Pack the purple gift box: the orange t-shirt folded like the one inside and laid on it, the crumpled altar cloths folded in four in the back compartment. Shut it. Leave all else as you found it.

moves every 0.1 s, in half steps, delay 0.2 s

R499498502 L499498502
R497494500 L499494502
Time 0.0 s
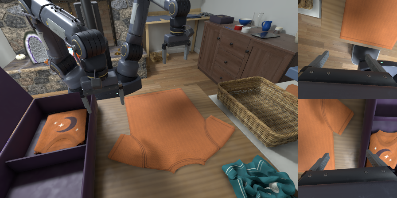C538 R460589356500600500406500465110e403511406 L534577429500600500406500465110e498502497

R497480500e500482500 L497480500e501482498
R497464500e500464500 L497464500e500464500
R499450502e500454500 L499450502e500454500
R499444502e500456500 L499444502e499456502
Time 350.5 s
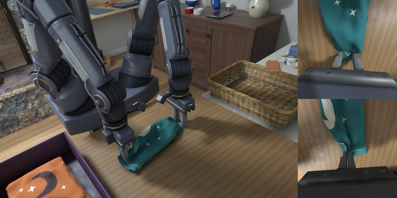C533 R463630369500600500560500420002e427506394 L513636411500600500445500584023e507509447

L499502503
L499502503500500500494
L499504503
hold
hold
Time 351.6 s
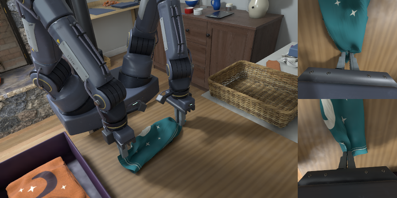C533 R463630369500600500560500420002e427506394 L513636411500600500445500584012e507509448

hold
hold
L499502503500500500495
hold
L498504501
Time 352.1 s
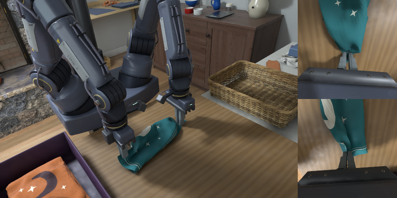C533 R463630369500600500560500420002e427506394 L513636411500600500445500584000e507509448

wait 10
L499502503
hold
L498504501
hold
hold
hold
hold
hold
hold
hold
L499502503
hold
L498504501
hold
hold
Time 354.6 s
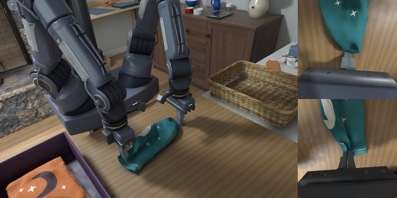C533 R463630369500600500560500420002e427506394 L513636411500600500445500584000e507509448

hold
hold
hold
hold
hold
hold
L499502503
hold
L498504501
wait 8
L499502503
hold
L498504501
hold
hold
hold
hold
hold
hold
hold
L499502503
hold
hold
L499494503
L499490503
L499486503502502499500
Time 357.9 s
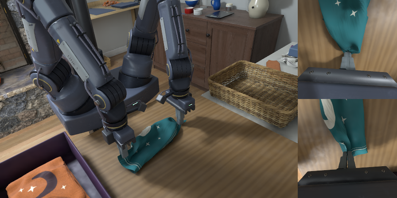C533 R463630369500600500560500420002e427506394 L513636411500600500445500584000e507509448

L496482502502502499511
L498482501
L498486501499500498525
L498488501
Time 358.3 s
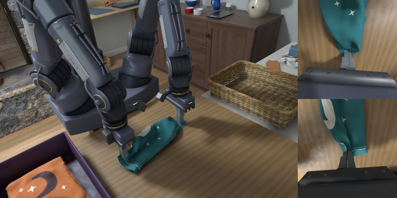C533 R463630369500600500560500420002e427506394 L513633411500600501446499584000e506507451

L496490500500500500538
L496492500
L495494498500500500518
hold
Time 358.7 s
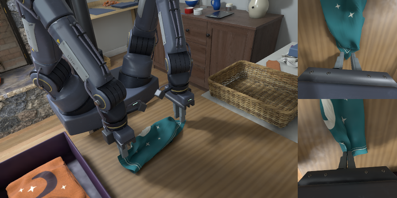C533 R463630369500600500560500420002e427506394 L513631411500600501446500584035e505506452

L497496499
hold
hold
L498500501
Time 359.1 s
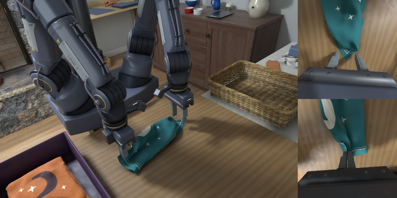C533 R463630369500600500560500420002e427506394 L512630410500600501446500584045e505506452

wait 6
L499504503
L499508503
L498512501
L496514500498500501500
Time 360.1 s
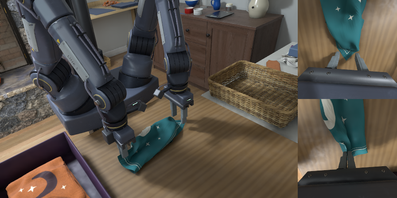C533 R463630369500600500560500420002e427506394 L512631410500600500446500584045e505506451

L496516500
L496514502
L496512500
L497510499
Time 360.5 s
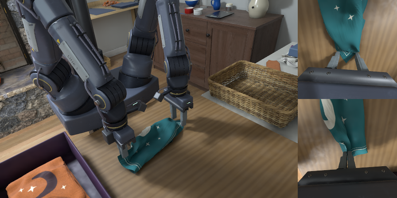C533 R463630369500600500560500420002e427506394 L512635410500600500446500584045e506508449

L498506501
hold
hold
hold
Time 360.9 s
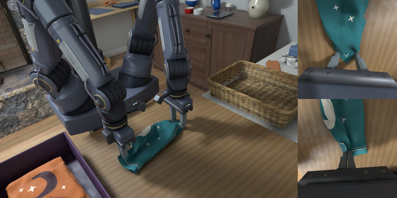C533 R463630369500600500560500420002e427506394 L511636410500600500446500584045e506509447

L498502501
hold
L498504501
L501504502500500500494
hold
L499502503
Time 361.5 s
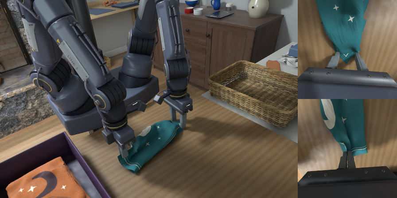C533 R463630369500600500560500420002e427506394 L511636410500600500446500584045e506509447

hold
hold
L500502500
L500504500
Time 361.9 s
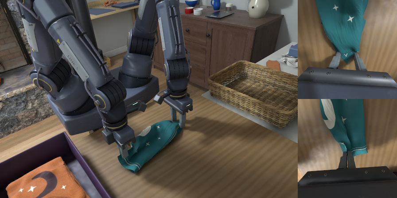C533 R463630369500600500560500420002e427506394 L511636410500600500446500584040e506509447

hold
L500502500500500500493
hold
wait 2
L501504502499500498493
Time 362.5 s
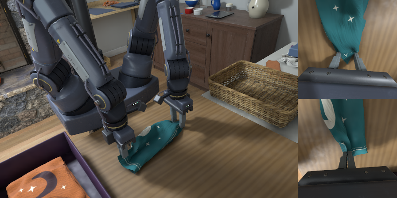C533 R463630369500600500560500420002e427506394 L511636410499600500446499584033e506509447

hold
L501502502499498498493
hold
hold
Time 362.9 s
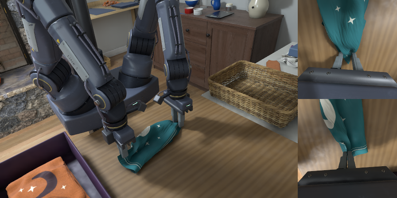C533 R463630369500600500560500420002e427506394 L511636410500600500446500584019e506509447

hold
L501504502500500500493
hold
L501502502500500500495
hold
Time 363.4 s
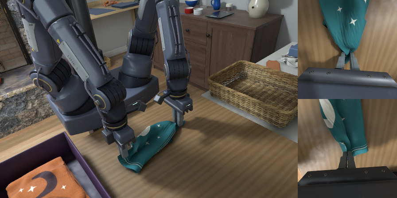C533 R463630369500600500560500420002e427506394 L511636410499600500446500584013e506509447

L499502503499500498495
L499504503
hold
L499502503
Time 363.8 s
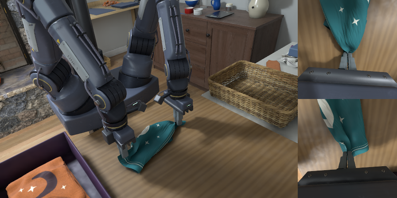C533 R463630369500600500560500420002e427506394 L511636410500600499446500584002e506509447

hold
hold
L499504503
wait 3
L499502503
hold
hold
R498498501500500500510 L499498503
R498498501500500500511 L499494503
L498488501
R499500503500500500520 L498482501
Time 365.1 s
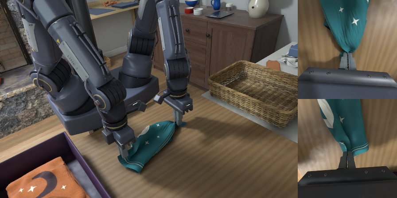C533 R463630369500600500560500420002e427506394 L511636410500600500446500584002e506509448

L500478500
R500498500500500500508 L500476500
R500498500499502498500 L500472500500498500500
R498496501499504498500 L499470498500494500500
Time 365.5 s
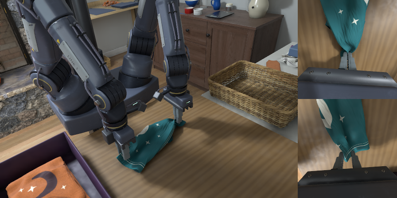C533 R463630369500600501560500420028e427506394 L511632410500600500446500584002e505507451

R496492502496508497500 L500464496500488500500
R498486501496510497500 L500458491499484498500
R498476501496512497500 L500450487497480499500
R498468501495512496500 L501444484497478499500
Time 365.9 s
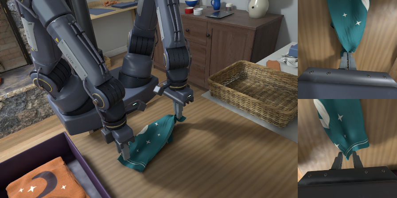C533 R463628369502600499556498417028e426505396 L511625409500600499440501580002e504504456

R497462499495514496500 L502438478497478499500
R497458499495514496500 L502434474497478499500
R497454499495516496500 L502430470497478499500
R496454500495514496500 L502430470497476499500
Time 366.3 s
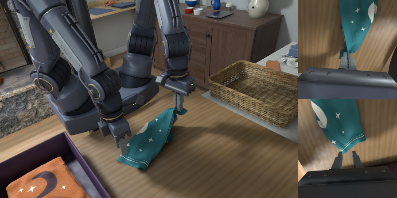C533 R463621369504600495547494412028e420501400 L512612404501600498428502569002e501501463

R496458500495516496500 L505430470497476499500
R498462501495516494500 L505430470496476497500
R502466504492518488500 L507434469496474497500
R505468502488522481500 L508434467496472500500
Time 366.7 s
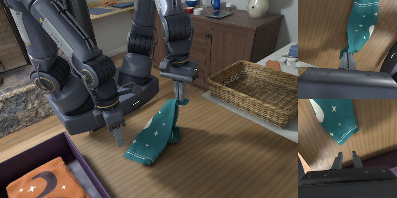C533 R462612369507599491537489408028e413498405 L513597398503600496417504556002e499499467

R508470503486524478500 L508432464496470500500e486498494
R512472505486524478500 L510434463496470500500e483500489
R516472505486524478500 L511434460495470498500
R521472505487524480500 L514434461495470498500
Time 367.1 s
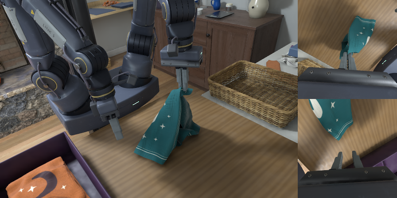C533 R464606369519596480519477405028e404496411 L515583390504600493407506537002e496499466

R521474505487524480500 L512436462496472500500
R523474506485524479500e507494553 L514436461494470501500
R523478506485524479500e520496561 L515440463493472499500
R524478508487524480500e525498566 L514442466495472498500
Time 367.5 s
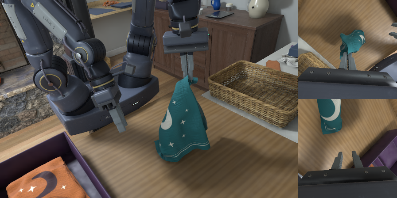C533 R469601369529590467497466406028e403495419 L518570381506599491401507516002e494500462

R523478506490520476500 L512444467496472500500
R522480504494516471500 L513450469496472500500
R522484504499512467500 L512452471494472501500
R525484505504506464500 L511454474494472501500
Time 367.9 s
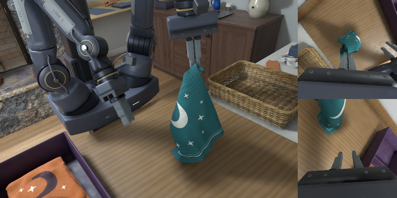C533 R474596370538581455477461411028e406495431 L521558374508599489400507495002e493502456

R526484507506504463500 L514454475494472501500
R525486505506504463500 L512458476495472503500
R528486506505504466500 L511460478495474503500
R528488506504502469500 L512464480494476501500
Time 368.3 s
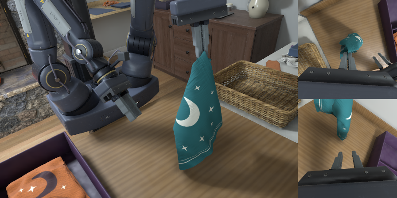C533 R479593371556570456464472411028e406495432 L523549368509599487403505474002e493504449

R528488506503502467500 L510464481494476501500
R525490505504504469500 L510468481496476502500
R525490505505504470500 L510470484496478502500
R525492505504502473500 L511472486496480500500
